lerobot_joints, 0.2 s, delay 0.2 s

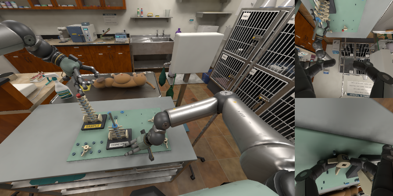R joints 77 33 -102 128 -58 -38 66, 405 -12 15, 30 34 -89, -34 91 23, 27, tips 0 -24 128, 23 93 137, 0 20 129, -23 90 139. L joints 122 38 -120 70 -54 72 -46, 613 166 369, -15 -76 -64, 98 -19 -1, 39, tips 0 29 128, 23 -102 129, 0 -27 130, -23 -103 129. Torso joints 782. Base. Camera 138 -15 636, 73 -13 -67, -18 -98 0
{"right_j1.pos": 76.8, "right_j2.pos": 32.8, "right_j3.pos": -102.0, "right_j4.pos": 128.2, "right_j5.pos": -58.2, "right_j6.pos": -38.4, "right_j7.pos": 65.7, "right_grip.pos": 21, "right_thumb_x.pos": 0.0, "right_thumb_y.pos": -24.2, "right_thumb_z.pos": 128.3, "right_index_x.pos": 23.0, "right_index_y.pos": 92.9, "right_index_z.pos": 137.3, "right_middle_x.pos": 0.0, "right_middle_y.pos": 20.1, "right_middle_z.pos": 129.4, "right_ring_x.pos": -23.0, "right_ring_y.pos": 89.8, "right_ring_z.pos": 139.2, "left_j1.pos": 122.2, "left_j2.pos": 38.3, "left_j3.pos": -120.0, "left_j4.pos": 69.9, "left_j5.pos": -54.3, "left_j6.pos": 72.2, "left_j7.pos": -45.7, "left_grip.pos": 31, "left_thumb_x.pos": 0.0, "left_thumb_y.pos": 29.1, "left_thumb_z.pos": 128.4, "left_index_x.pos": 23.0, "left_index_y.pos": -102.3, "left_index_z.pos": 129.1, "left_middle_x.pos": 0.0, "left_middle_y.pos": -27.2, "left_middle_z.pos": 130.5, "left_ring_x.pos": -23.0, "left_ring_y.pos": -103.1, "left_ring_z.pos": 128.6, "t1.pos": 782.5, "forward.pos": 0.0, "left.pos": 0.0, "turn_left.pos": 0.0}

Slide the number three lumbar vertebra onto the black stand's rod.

{"right_j1.pos": 85.2, "right_j2.pos": 30.7, "right_j3.pos": -98.1, "right_j4.pos": 132.5, "right_j5.pos": -67.0, "right_j6.pos": -30.5, "right_j7.pos": 78.2, "right_grip.pos": 9, "right_thumb_x.pos": 0.0, "right_thumb_y.pos": -19.8, "right_thumb_z.pos": 127.8, "right_index_x.pos": 23.0, "right_index_y.pos": 86.4, "right_index_z.pos": 141.9, "right_middle_x.pos": 0.0, "right_middle_y.pos": 16.9, "right_middle_z.pos": 129.5, "right_ring_x.pos": -23.0, "right_ring_y.pos": 86.0, "right_ring_z.pos": 142.2, "left_j1.pos": 122.3, "left_j2.pos": 38.3, "left_j3.pos": -120.0, "left_j4.pos": 69.9, "left_j5.pos": -54.4, "left_j6.pos": 72.3, "left_j7.pos": -45.7, "left_grip.pos": 31, "left_thumb_x.pos": 0.0, "left_thumb_y.pos": 29.0, "left_thumb_z.pos": 128.5, "left_index_x.pos": 23.0, "left_index_y.pos": -102.4, "left_index_z.pos": 129.1, "left_middle_x.pos": 0.0, "left_middle_y.pos": -27.4, "left_middle_z.pos": 130.4, "left_ring_x.pos": -23.0, "left_ring_y.pos": -103.6, "left_ring_z.pos": 128.9, "t1.pos": 781.4, "forward.pos": 0.0, "left.pos": 0.0, "turn_left.pos": 0.0}
